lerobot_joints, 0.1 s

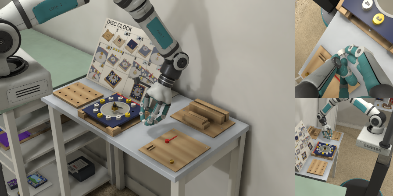R joints 11 64 83 -3 64 -1, 514 -101 62, -51 5 -86, 85 -13 -51, 25, tips 0 28 99, 16 -4 149, 10 13 147, -10 14 146, -17 -4 149. Torso joints 787. Base. Camera -260 -1207 923, 50 71 -49, 81 -58 -1
{"j1.pos": 11.2, "j2.pos": 63.8, "j3.pos": 82.6, "j4.pos": -2.9, "j5.pos": 64.0, "j6.pos": -0.7, "grip.pos": 16, "thumb_x.pos": 0.0, "thumb_y.pos": 27.7, "thumb_z.pos": 99.4, "index_x.pos": 16.2, "index_y.pos": -4.3, "index_z.pos": 149.1, "middle_x.pos": 9.9, "middle_y.pos": 13.4, "middle_z.pos": 146.6, "ring_x.pos": -9.9, "ring_y.pos": 13.8, "ring_z.pos": 146.3, "little_x.pos": -17.1, "little_y.pos": -4.0, "little_z.pos": 148.6, "t1.pos": 787.2, "forward.pos": 0.0, "left.pos": 0.0, "turn_left.pos": 0.0}

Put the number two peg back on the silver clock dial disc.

{"j1.pos": 12.8, "j2.pos": 68.6, "j3.pos": 77.4, "j4.pos": -0.8, "j5.pos": 69.9, "j6.pos": -0.6, "grip.pos": 16, "thumb_x.pos": 0.0, "thumb_y.pos": 28.4, "thumb_z.pos": 99.5, "index_x.pos": 12.2, "index_y.pos": -3.8, "index_z.pos": 147.0, "middle_x.pos": 10.0, "middle_y.pos": 13.4, "middle_z.pos": 146.5, "ring_x.pos": -10.0, "ring_y.pos": 14.2, "ring_z.pos": 146.3, "little_x.pos": -13.5, "little_y.pos": -3.5, "little_z.pos": 146.4, "t1.pos": 787.2, "forward.pos": 0.0, "left.pos": 0.0, "turn_left.pos": 0.0}
